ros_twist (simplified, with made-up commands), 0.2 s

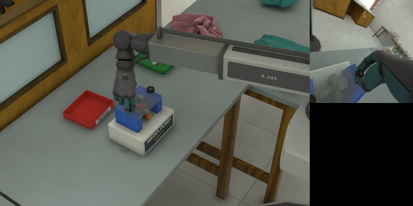R 662 225 178, 1 0 -100, -56 83 -1, 20, tips 16 30 121, 24 64 122, 6 67 122, -8 29 64, -17 31 57. Base. Camera -139 1199 1337, 43 -60 -67, -82 -57 -2

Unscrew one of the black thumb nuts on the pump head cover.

twist: {linear: {x: 0.000, y: 0.000, z: 0.000}, angular: {x: 0.00, y: 0.01, z: 1.54}}
gripper: {position: 0.005}
thumb: {thumb_x: -0.007, thumb_y: -0.112, thumb_z: 0.069}
index: {index_x: 0.011, index_y: 0.060, index_z: 0.018}
middle: {middle_x: -0.006, middle_y: 0.063, middle_z: 0.032}
ring: {ring_x: 0.000, ring_y: 0.000, ring_z: 0.000}
little: {little_x: 0.000, little_y: 0.000, little_z: 0.000}
cmd_vel: {linear: {x: 0.000, y: 0.000}, angular: {z: 0.00}}
